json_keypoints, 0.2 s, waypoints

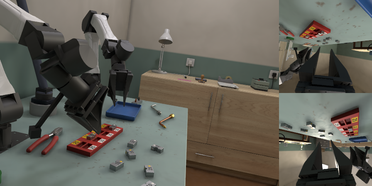R 311 -265 89, 50 55 -66, -82 55 -17, 32. L 300 13 92, 35 -73 -59, 91 41 4, 32. Camera 518 -823 326, -17 96 -21, 97 20 13
{"right": {"points": [250.7, -331.5, 168.8, 332.6, -279.6, 93.4, 289.9, -251.1, 84.8]}, "left": {"points": [257.1, 100.2, 162.4, 323.2, 23.9, 92.5, 275.8, 2.5, 90.5]}}

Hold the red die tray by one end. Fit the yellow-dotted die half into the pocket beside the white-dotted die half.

{"right": {"points": [260.3, -329.4, 168.1, 327.3, -269.6, 84.4, 280.5, -247.7, 78.7]}, "left": {"points": [268.6, 48.1, 164.9, 317.3, -32.9, 86.5, 266.6, -44.4, 84.2]}}
